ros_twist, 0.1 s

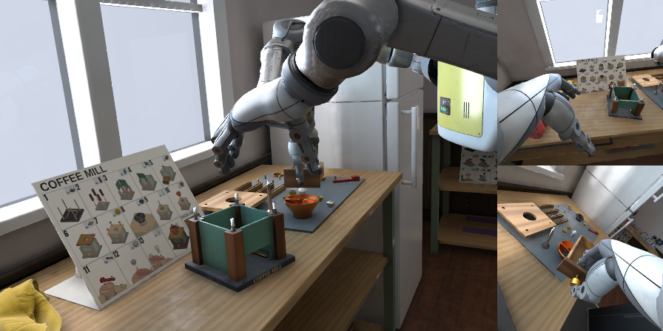R 484 -76 178, 0 -1 -100, -31 -95 1, 30, tips 15 28 134, 26 74 135, 7 74 135, -11 46 60. L 582 419 341, -9 -51 -86, -94 33 -10, 104, tips 9 10 133, 25 -112 135, 6 -113 135, -11 -113 131. Base. Camera 612 1021 473, 1 -97 -23, -100 1 -8

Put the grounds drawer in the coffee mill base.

right_twist: {linear: {x: 0.031, y: 0.235, z: 0.037}, angular: {x: 0.01, y: 0.00, z: 0.91}}
right_gripper: {position: 0.015}
right_thumb: {thumb_x: -0.010, thumb_y: 0.000, thumb_z: 0.000}
right_index: {index_x: 0.000, index_y: 0.000, index_z: 0.000}
right_middle: {middle_x: 0.000, middle_y: 0.000, middle_z: 0.000}
right_ring: {ring_x: 0.000, ring_y: 0.000, ring_z: 0.000}
left_twist: {linear: {x: 0.000, y: 0.000, z: 0.000}, angular: {x: 0.00, y: 0.00, z: 0.00}}
left_gripper: {position: 0.104}
left_thumb: {thumb_x: 0.000, thumb_y: 0.000, thumb_z: 0.000}
left_index: {index_x: 0.000, index_y: 0.000, index_z: 0.000}
left_middle: {middle_x: 0.000, middle_y: 0.000, middle_z: 0.000}
left_ring: {ring_x: 0.000, ring_y: 0.000, ring_z: 0.000}
cmd_vel: {linear: {x: 0.000, y: 0.000}, angular: {z: 0.00}}
